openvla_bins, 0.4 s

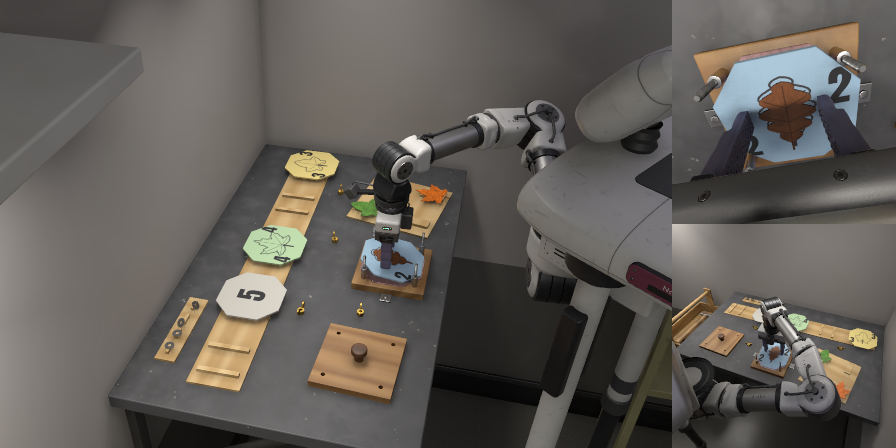R 108 59 1484, -1 79 61, 18 -60 78, 62. Base. Camera 987, 1 -80 -60

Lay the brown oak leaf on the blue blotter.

131 113 119 129 121 123 236 128 128 128
